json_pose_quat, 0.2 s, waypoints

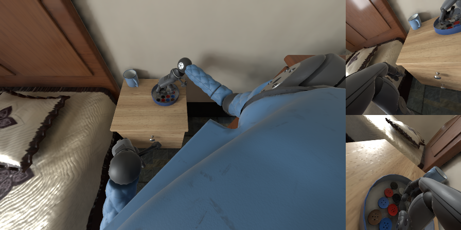R 561 -363 10, 0 -1 -100, 71 71 0, 10, tips 17 27 107, 26 65 109, 6 44 75, -13 40 67. L 366 -13 97, -10 0 -100, -100 0 10, 96, tips 17 13 122, 29 -106 123, 6 -107 125, -18 -107 121. Camera 180 -48 605, 35 -35 -87, -70 -71 0
{"right": {"position": [0.561, -0.363, 0.010], "rotation": [0.001, 0.383, 0.924, -0.003], "gripper": 0.010, "thumb": [0.017, 0.027, 0.107], "index": [0.026, 0.065, 0.109], "middle": [0.006, 0.044, 0.075], "ring": [-0.013, 0.040, 0.067]}, "left": {"position": [0.366, -0.013, 0.097], "rotation": [0.035, 0.707, -0.706, -0.034], "gripper": 0.096, "thumb": [0.017, 0.013, 0.122], "index": [0.029, -0.106, 0.123], "middle": [0.006, -0.107, 0.125], "ring": [-0.018, -0.107, 0.121]}}

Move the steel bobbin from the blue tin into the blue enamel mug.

{"right": {"gripper": 0.007, "thumb": [0.017, 0.029, 0.107], "index": [0.026, 0.060, 0.109], "middle": [0.006, 0.043, 0.075], "ring": [-0.013, 0.041, 0.067]}, "left": {"position": [0.366, -0.013, 0.096]}}
